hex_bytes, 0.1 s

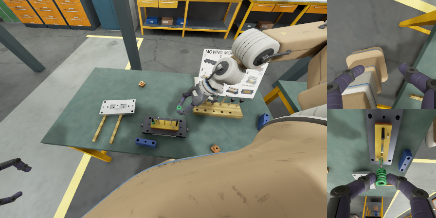R 73 412 283, -50 87 5, -10 0 -100, 14, tips 0 -16 146, 0 14 147. L -492 460 6, 0 100 0, -25 0 97, 58, tips 0 38 145, 0 -37 146. Base. Head -24 56. Camera 632, 0 83 56, 100 0 0

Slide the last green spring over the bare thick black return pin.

85F80488E800800800FFA800800800800800800800800800800800800896800800800800800800800800800800800
